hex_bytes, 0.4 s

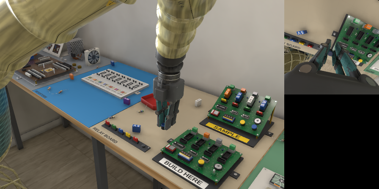R 77 452 692, -1 100 1, 79 1 -62, 15. Base. Camera 556, 0 46 89, 100 0 0

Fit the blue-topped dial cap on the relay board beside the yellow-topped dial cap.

71ECEB8638018026CAEC9800800800
